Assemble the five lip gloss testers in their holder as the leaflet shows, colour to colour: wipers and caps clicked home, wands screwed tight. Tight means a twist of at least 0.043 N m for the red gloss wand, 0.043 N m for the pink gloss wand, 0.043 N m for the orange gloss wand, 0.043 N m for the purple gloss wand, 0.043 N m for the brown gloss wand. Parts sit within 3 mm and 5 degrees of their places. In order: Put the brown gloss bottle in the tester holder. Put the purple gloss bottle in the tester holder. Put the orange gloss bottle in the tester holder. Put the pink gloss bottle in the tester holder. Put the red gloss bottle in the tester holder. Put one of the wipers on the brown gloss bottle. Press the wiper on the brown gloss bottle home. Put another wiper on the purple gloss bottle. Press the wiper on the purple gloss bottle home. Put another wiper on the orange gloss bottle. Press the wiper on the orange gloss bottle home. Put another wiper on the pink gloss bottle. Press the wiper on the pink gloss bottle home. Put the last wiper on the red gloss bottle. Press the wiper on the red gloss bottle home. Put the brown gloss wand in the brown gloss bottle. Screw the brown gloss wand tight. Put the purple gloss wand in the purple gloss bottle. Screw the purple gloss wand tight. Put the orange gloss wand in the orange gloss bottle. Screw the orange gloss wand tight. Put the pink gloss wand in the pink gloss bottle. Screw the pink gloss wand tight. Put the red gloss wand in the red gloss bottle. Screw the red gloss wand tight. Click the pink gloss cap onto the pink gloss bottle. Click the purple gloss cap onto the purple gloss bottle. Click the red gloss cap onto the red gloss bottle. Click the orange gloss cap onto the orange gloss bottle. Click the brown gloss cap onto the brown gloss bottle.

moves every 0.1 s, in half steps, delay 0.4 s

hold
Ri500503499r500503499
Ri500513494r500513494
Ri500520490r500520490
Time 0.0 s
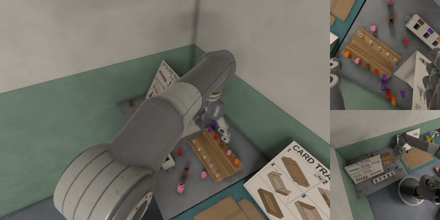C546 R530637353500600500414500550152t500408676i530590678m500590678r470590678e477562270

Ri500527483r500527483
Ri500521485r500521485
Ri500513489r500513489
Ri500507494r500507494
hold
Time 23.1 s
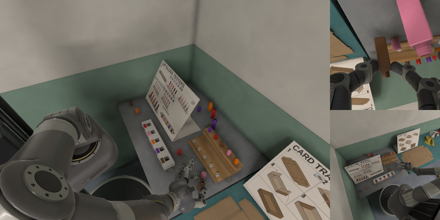C546 R527690319565552555450475583019t500477676i530599674m500520678r470599674e452563260

Ri500503498r500503498
R499500502500504500500m500493498
R498502503499514502500e509494508
R498504506496522502500e520490516
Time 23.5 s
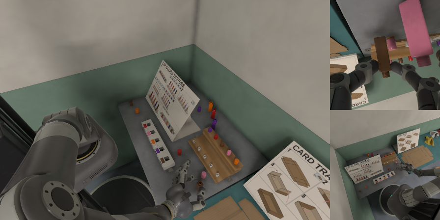C546 R526691319565546560445474579020t500477676i530599675m500520678r470599674e453565259

R498506506496524502500e525492517
R498506503496524502500t500506498m500492497e528496519
R498506503496524502500t500505498i500498501m500493498r500498501e531498521
R498510503496522502500m500494498r500499501e534504518
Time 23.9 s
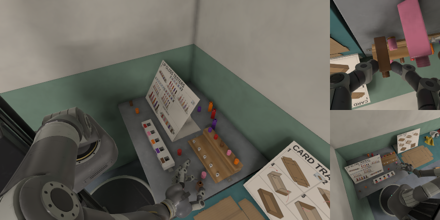C546 R526691319569547555451474583019t500477676i530601673m500520678r470601673e455564261

R498512503497512501500t500506498i500499501m500493498e530510513
R499512502e520510506
Rt500505499i500501500m500494498r500501500e509506504
Ri500501499
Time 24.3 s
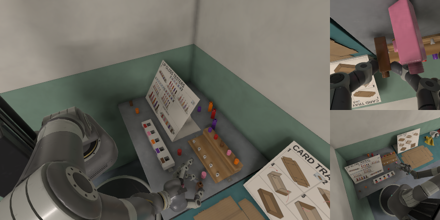C546 R526692320576550541467476591019t500477676i530601673m500519678r470600673e462564265

Rt500505498m500492497
Ri500498501m500493498r500498501
Rt500502499i500499501m500496499r500499500
R500500500t500500501i500500501m500499500e507498507
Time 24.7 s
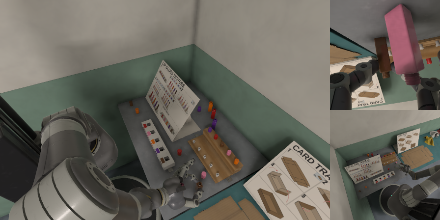C546 R526694320578550538470477592019t500478676i530601674m500520678r470601673e464565266

R500498500t500498500i500501500m500501500r500501499e511494512
Rt500497500m500503500e507496507
Rt500496500m500504500r500501500
Rt500494500i500504497m500506500r500505498
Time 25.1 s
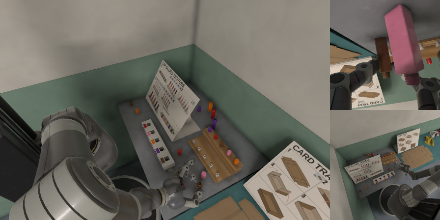C546 R525694320578550538470477592019t500478676i530601674m500520678r470600674e465565267

Rt500494500i500513492m500506500r500512493
Ri500515490r500516489
Ri500515489r500515489
R500496500i500511491r500511491
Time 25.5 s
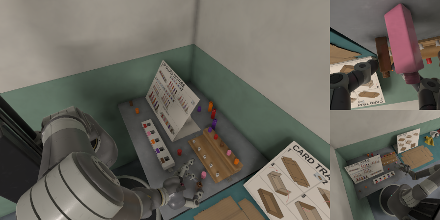C546 R526694320578550538470477592028t500474676i530602673m500524678r470603673e466564268

R500484500i500508493r500507494e509478523
R500470500i500505496e514460541
R499458502r500503498e508448549
R501454503498500503500e499436559
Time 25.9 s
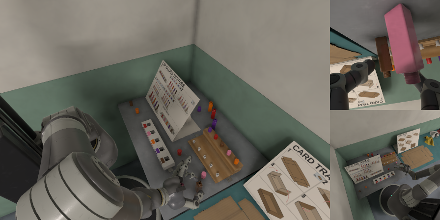C546 R526694320578550538470477592036t500469676i530619661m500528678r470620661e466564268

R505456503494498513500e489420577
R507458507490496522500e476408590
R507450512488496525500e461404597
R503444517488496525500e447410600
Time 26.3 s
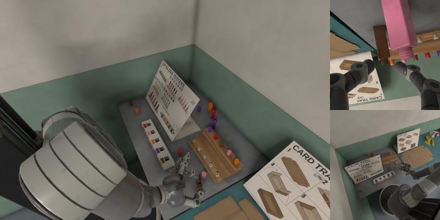C546 R526685320577551538470477593036t500469676i530625657m500529678r470625656e467553278

R501444520488496525500e439422594
R499450523490496522500
R499454523489496519500
R498456525490496518500
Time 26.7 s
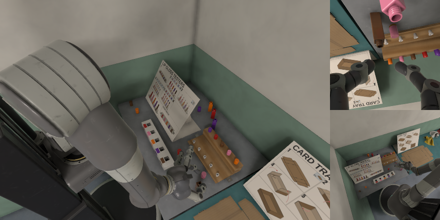C546 R526675322566567535471480593036t500469676i530625657m500529678r470625657e459533299

R498456525492498519500
R495458525493498517500
R494460527493496514500
R493462529493496514500
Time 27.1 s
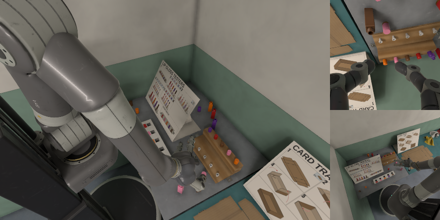C546 R525665327554578531471483594036t500469676i530625657m500529678r470625657e446522314

R491462528494498515500
R491462528494498515500
R488458533494498515500
R485456536493498517500
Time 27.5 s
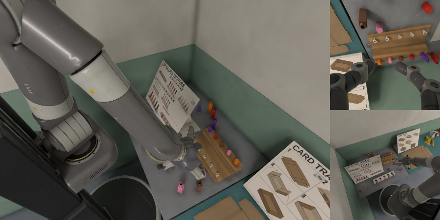C546 R524655334543586526471486595036t500469676i530625657m500529678r470625657e436517326

R486454539492498516500
R481448545492498519500
R475436558491496520500
R467426570489496524500
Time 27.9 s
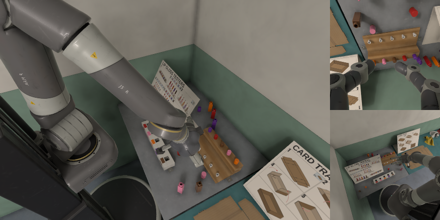C546 R521646340535591523471487595036t500469676i530624657m500529678r470625657e427515334

R463420576490496525500
R463420576490496525500
R461420575492496523500
R460422574494496520500
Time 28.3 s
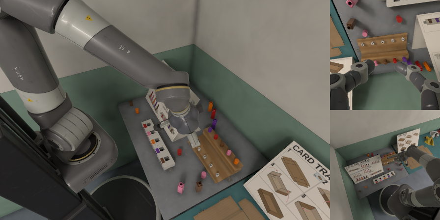C546 R515633352521596516471491595036t500469676i530624657m500529678r470625657e417514339

R461426568495496518500
R468438558494498515500
R478452540497498512500
R485470526
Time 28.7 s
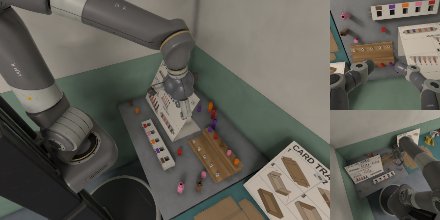C546 R506615368507599509470493595036t500469676i530624657m500529678r470625657e410514342

R491486513
hold
R502500501501500503500
hold
